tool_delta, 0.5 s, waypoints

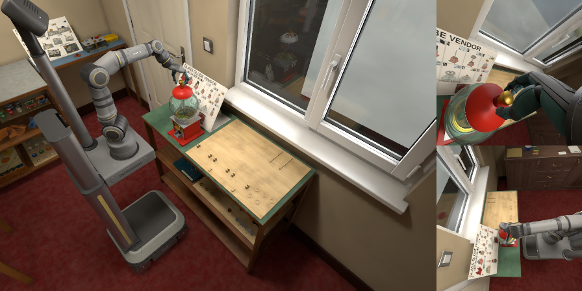R -198 740 1137, -4 100 -1, 100 4 -2, 33, tips 13 16 104, 20 62 105, 5 62 105. Base. Camera 1920, 0 74 68, 100 0 0

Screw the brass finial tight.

R498503495496499351501t500500500m500500500 B500500500
